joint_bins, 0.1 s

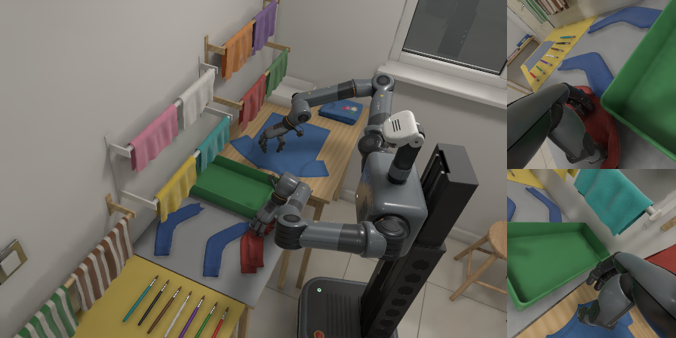R joints 62 121 -73 120 -80 37 -168, 469 -357 162, -1 0 -100, 100 9 -1, 40, tips 17 18 123, 26 75 125, 6 75 124, -15 76 121. L joints 89 26 -96 111 69 -95 155, 459 -48 23, -7 -8 -99, -65 -75 11, 64, tips 17 -9 124, 27 -89 124, 6 -89 124, -16 -85 121. Torso joints 548. Base. Camera 465 1039 1346, 4 -73 -68, -99 -12 7

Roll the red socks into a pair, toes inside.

128 128 128 128 128 128 128 107 128 128 128 128 128 128 128 128 128 128 128 128 127 125 130 124 132 125 132 201 128 133 128 128 124 128 128 124 128 127 124 128 128 128 128 128
